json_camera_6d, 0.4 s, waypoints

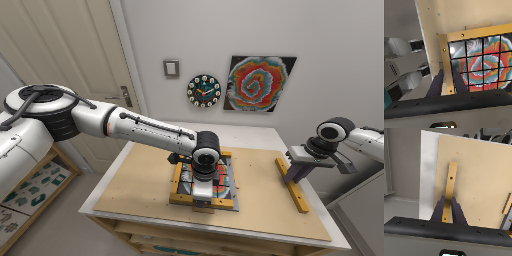R 403 208 521, 0 79 61, -99 -8 9, 21. L 31 248 450, -1 79 62, 10 -61 78, 29. Base. Head 0 38. Camera 1368, 0 -79 -61
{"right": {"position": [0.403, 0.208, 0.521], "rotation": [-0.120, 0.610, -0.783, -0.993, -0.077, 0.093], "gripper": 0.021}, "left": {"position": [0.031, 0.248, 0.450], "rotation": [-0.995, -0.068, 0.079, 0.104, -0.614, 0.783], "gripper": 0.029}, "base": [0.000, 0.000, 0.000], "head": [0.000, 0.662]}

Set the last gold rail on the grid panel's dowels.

{"right": {"position": [0.397, 0.177, 0.497], "rotation": [-0.120, 0.610, -0.783, -0.993, -0.077, 0.092], "gripper": 0.012}, "left": {"position": [0.025, 0.231, 0.440], "rotation": [-0.995, -0.067, 0.079, 0.104, -0.610, 0.785], "gripper": 0.029}, "base": [0.000, 0.000, 0.000], "head": [-0.002, 0.662]}
